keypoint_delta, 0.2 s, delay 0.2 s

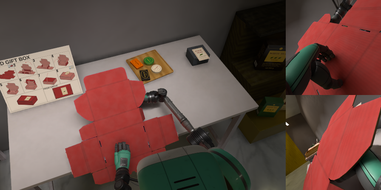R -82 1049 745, -64 20 -74, -75 -33 57, 55, tips 15 12 124, 21 82 126, 4 82 125, -12 82 122, -28 84 110. L -86 1158 535, -22 77 60, -14 59 -80, 64, tips 13 -5 124, 21 -84 125, 4 -84 124, -12 -86 122, -28 -89 109. Base. Camera 1174, 1 78 62, 100 -1 0

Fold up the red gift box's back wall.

R495481494503546520509525494t500500500i500500500m500500500r500500500l500501500 L490498523513512464507539471t502496500i500500501m500499501r500500500l500500500 B500500500
